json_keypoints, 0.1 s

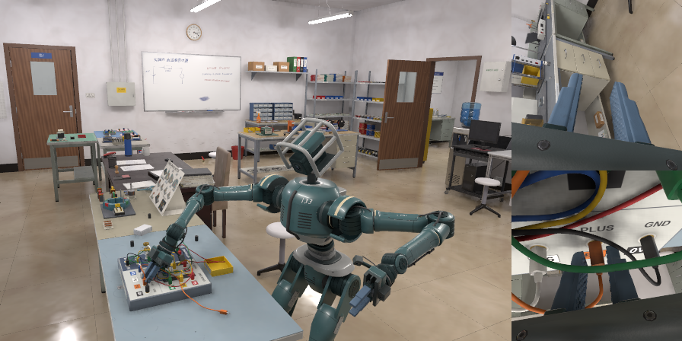R 662 -274 71, 63 1 -77, 0 100 1, 21. L 398 502 233, 94 0 -35, -34 -20 -92, 30. Base. Camera 1234 1036 846, -63 -74 -23, -76 65 2
{"right": {"points": [585.7, -274.5, 163.5, 661.7, -294.2, 70.5, 661.6, -253.5, 70.7]}, "left": {"points": [285.8, 502.4, 275.7, 389.5, 497.6, 210.6, 406.7, 507.4, 256.2]}, "base": [0.0, 0.0, 0.000]}

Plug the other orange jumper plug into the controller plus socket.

{"right": {"points": [584.8, -274.5, 163.6, 660.7, -297.2, 70.5, 660.6, -250.5, 70.7]}, "left": {"points": [286.3, 502.7, 275.2, 390.0, 497.8, 210.1, 407.2, 507.7, 255.8]}, "base": [0.1, 0.0, 0.000]}
